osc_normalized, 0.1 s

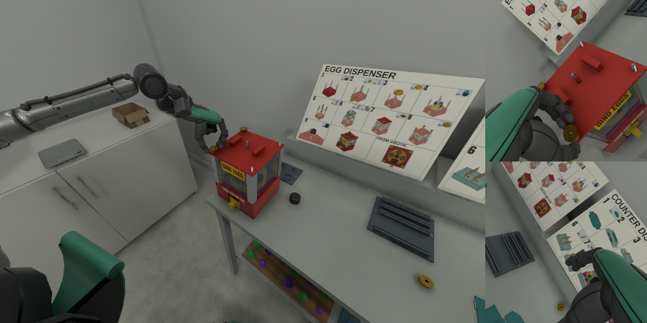R 459 -440 1087, -1 1 -100, 96 26 -1, 96, tips 15 -12 123, 24 106 124, 6 106 126, -10 41 66, -22 39 60. L 465 300 1027, -1 3 -100, -88 47 2, 27, tips 15 -26 125, 24 -68 125, 6 -68 126, -10 -40 66, -22 -39 59. Base. Head 25 34. Camera 131 37 1315, 68 35 -65, 42 -91 -5

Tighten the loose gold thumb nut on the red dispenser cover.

[0.000, 0.000, 0.000, 0.000, 0.000, 0.000, -0.99, 0.000, 0.000, 0.000, 0.000, 0.000, 0.000, 0.000, 0.000, 0.000, 0.000, 0.000, 0.000, 0.000, 0.000, 0.000, -0.005, -0.001, 0.002, -0.002, -0.012, 0.302, 0.66, 0.000, 0.000, 0.000, 0.000, 0.000, 0.000, 0.000, 0.000, 0.000, 0.000, 0.000, 0.000, 0.000, 0.000, 0.000, 0.000, 0.000, 0.000, 0.000, 0.000]
